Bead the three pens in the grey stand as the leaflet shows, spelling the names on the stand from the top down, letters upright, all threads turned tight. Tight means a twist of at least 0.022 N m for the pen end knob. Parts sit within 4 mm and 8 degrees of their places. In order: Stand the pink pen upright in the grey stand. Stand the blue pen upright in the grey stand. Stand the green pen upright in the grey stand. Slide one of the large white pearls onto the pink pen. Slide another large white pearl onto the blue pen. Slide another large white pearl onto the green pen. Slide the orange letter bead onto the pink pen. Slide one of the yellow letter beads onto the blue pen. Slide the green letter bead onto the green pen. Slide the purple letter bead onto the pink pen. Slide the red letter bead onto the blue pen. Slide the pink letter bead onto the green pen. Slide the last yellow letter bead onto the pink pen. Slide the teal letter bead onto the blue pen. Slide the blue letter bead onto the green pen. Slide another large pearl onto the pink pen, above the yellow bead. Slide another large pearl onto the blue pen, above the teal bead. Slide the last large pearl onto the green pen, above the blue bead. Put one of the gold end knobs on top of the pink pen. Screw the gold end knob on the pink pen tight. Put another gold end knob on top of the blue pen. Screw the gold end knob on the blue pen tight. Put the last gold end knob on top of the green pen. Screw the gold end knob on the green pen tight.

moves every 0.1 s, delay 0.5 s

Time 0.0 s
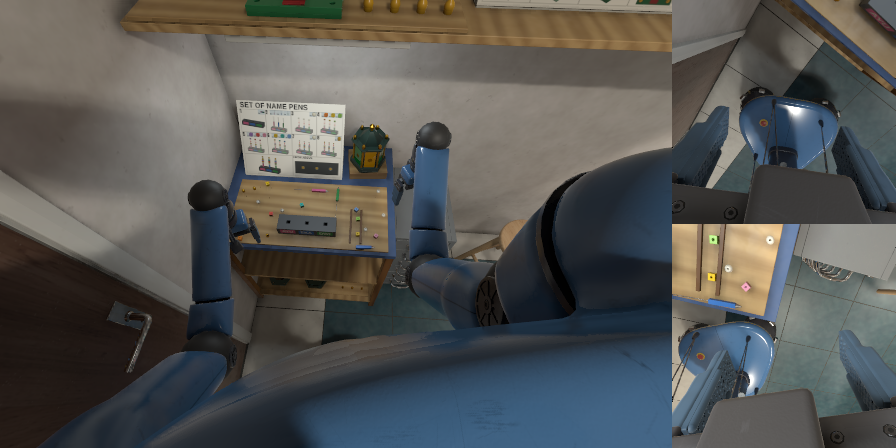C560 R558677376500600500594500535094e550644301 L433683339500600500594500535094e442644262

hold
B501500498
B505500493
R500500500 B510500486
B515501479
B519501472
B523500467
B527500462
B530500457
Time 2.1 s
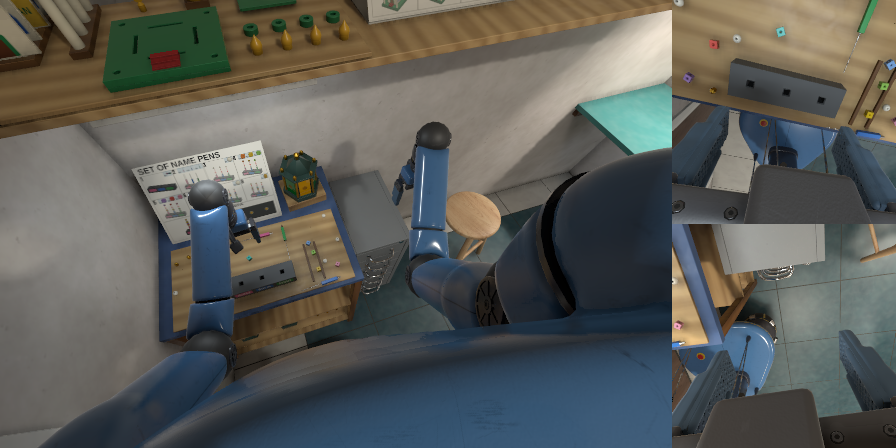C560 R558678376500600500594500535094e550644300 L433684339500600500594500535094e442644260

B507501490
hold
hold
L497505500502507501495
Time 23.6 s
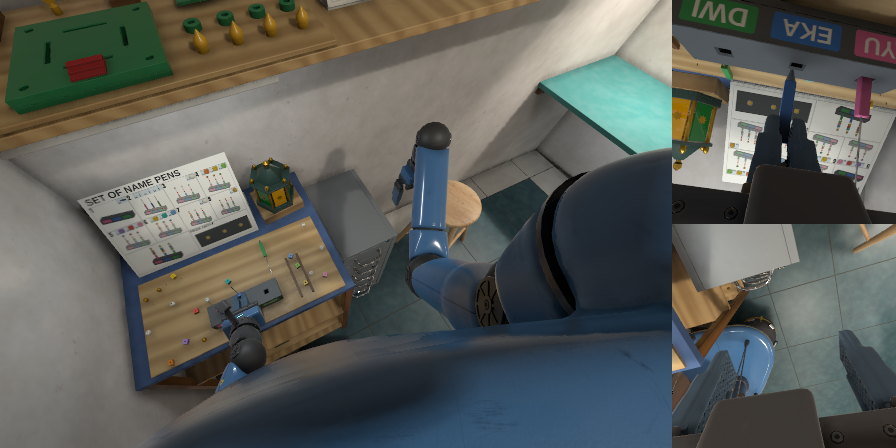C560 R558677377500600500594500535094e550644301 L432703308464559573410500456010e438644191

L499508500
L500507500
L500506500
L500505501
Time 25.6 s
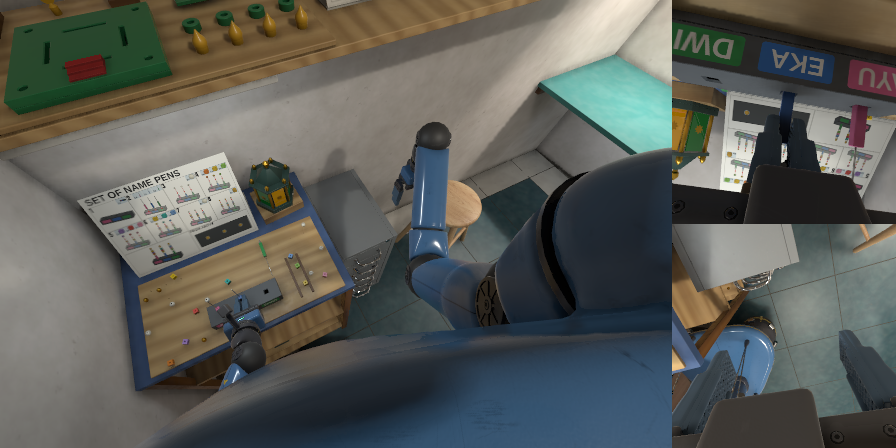C560 R558678377500600500594500535094e550644301 L431711308464558573410500456010e440645192

hold
hold
hold
L500491500
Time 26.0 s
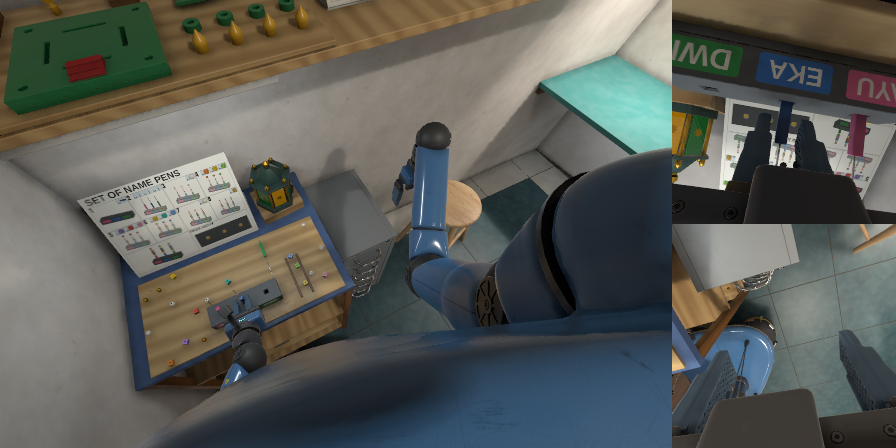C560 R558678377500600500594500535094e550644301 L431712308464558573410500456028e440645193

L500480500
L500470499
L500463499
L500459501
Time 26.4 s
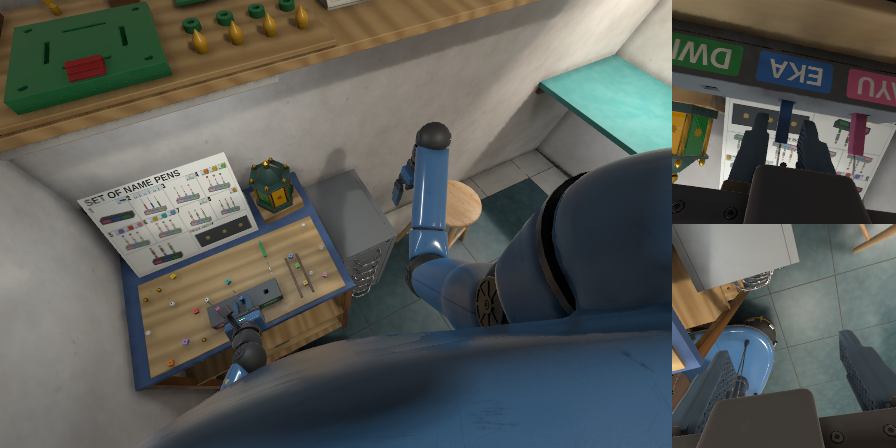C560 R558678376500600500594500535094e550644301 L431712308464558573410500456028e440645193

L500460505
L502470520498500499500
L504483536497501498500
L506501547496501498500
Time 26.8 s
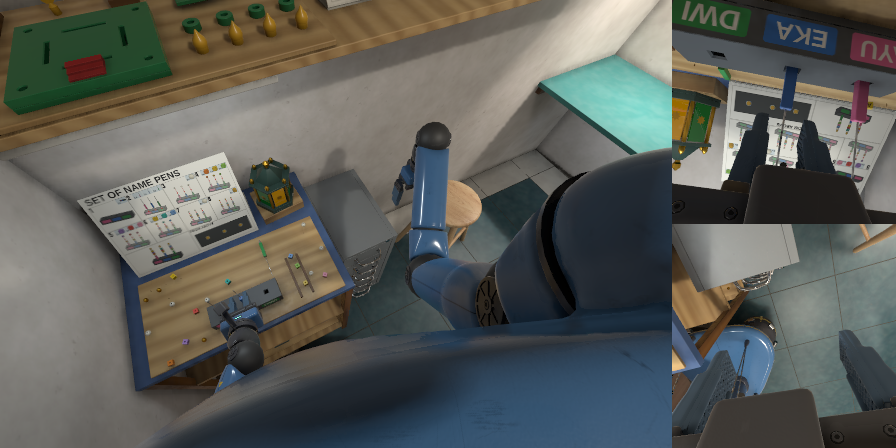C560 R558678376500600500594500535094e550644301 L431702307464558573410500456028e440644190

L507517550495500498500
L506529548495500498500
L506536544496501498500
L506539541496501498500
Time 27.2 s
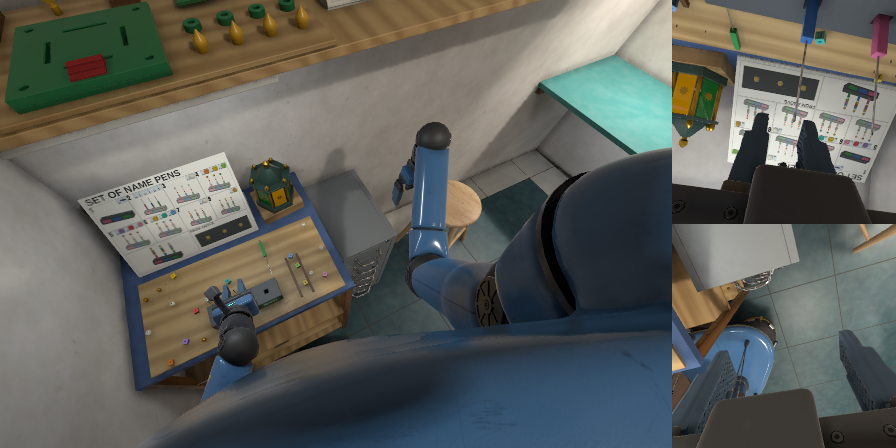C560 R558677377500600500594500535094e550644301 L432688314465560572410501456028e440644191

L506539538496501498500
L505537535497501498500
L504533529497501498500
L503527517
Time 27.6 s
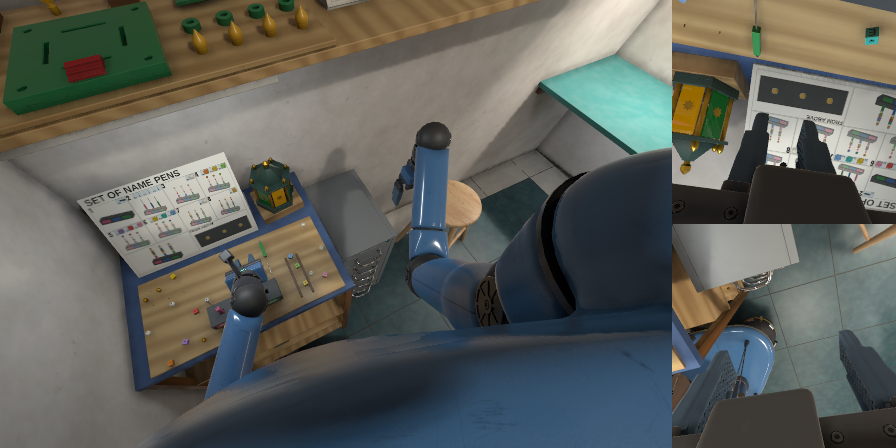C560 R558678376500600500594500535094e550644301 L434696334468566568410500457028e444650212

L502519506
L501510500
hold
L500500499
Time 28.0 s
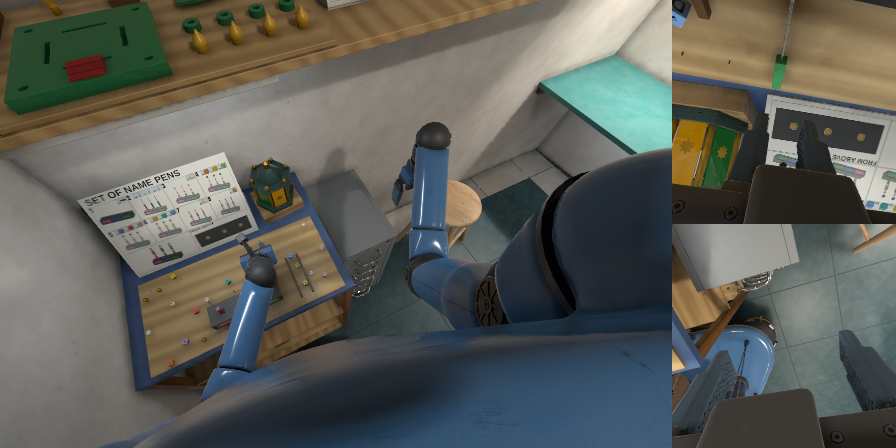C560 R558678376500600500594500535094e550644301 L437713351470570565409500458028e446651234

hold
L500501500
L500507500
L500513500
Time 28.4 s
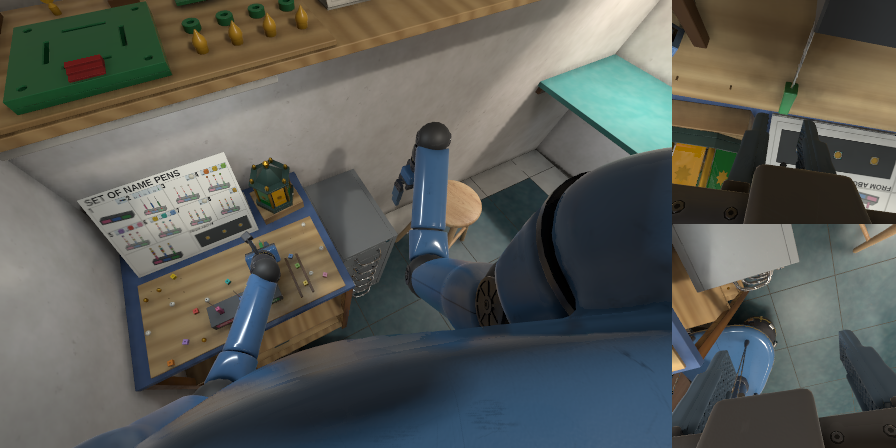C560 R558678376500600500594500535094e550644301 L437720355471571564409500459028e447650242

L500513500
L500509500500500500480
L500506500
L500503500
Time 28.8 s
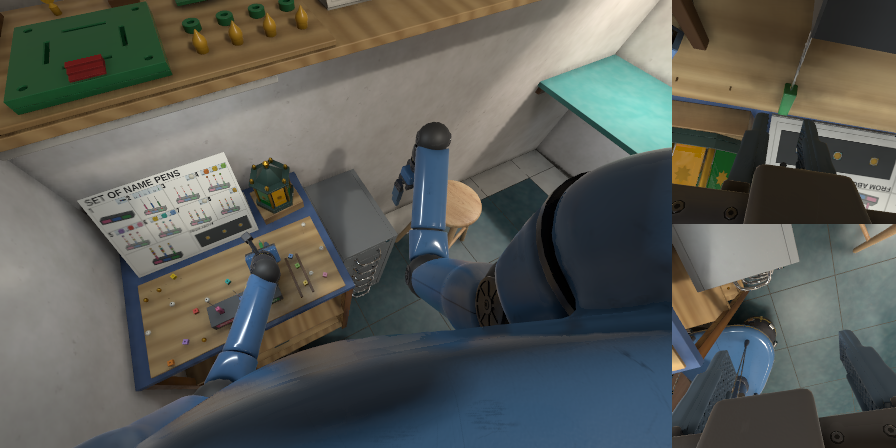C560 R558678376500600500594500535094e550644301 L437720355471571564409500459028e447650242

hold
hold
hold
L500490499499498500497
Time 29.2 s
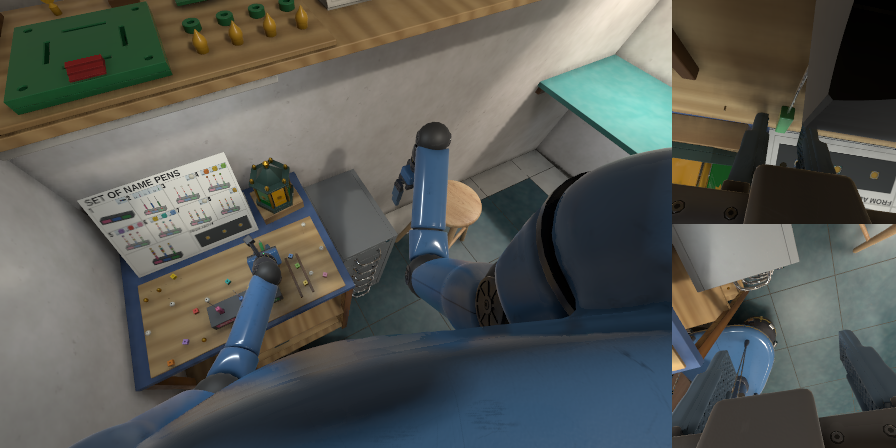C560 R558678376500600500594500535094e550644301 L437726355471571564409500459028e447650245

L500480497498495499497
L500476491493485495497
L500477485489474492500
L502478483488468490500
L503482481488466488500
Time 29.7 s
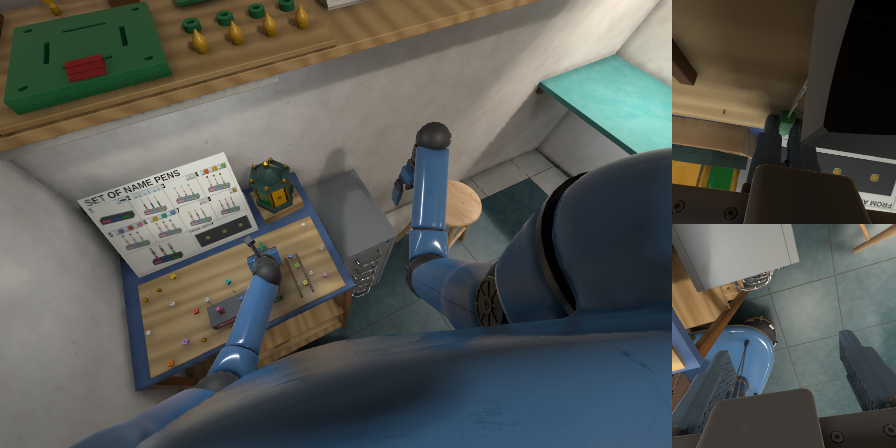C560 R558678376500600500594500535094e550644301 L437726355471571564409500459010e447650245

L504484481489465486500
L504486481491465485500
L505488482493466484500
L507490482495466484500
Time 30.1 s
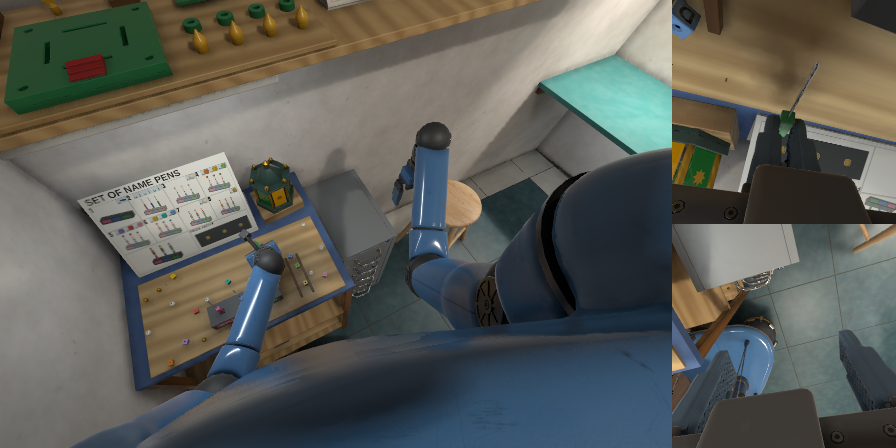C560 R558677377500600500594500535094e550644301 L437717351463578550420501439010e448650245

L507492483497465483500
L507494484499465483500
L507496486502466483500
L507498487504466483500
